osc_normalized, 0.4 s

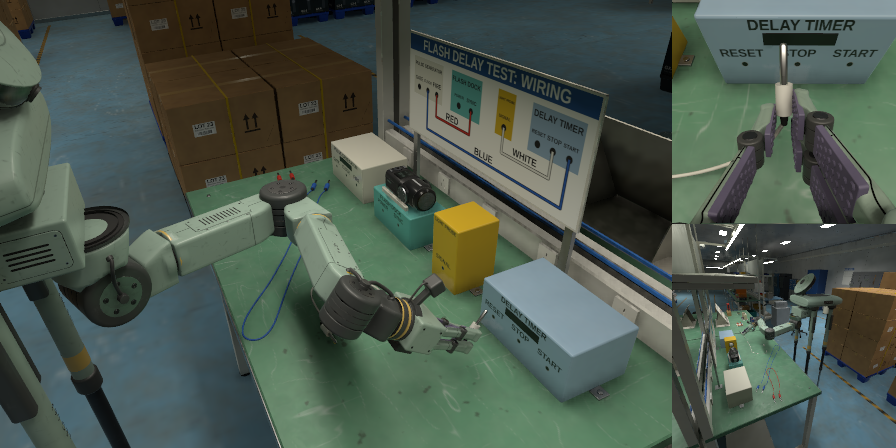R 749 -242 91, 81 0 -59, 0 -100 0, 13. Base. Camera 347 -756 720, 30 79 -53, 92 -39 -7

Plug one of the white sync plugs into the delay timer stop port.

[0.018, -0.009, -0.011, -0.001, 0.098, 0.001, 1.00, 0.000, 0.000, 0.000]
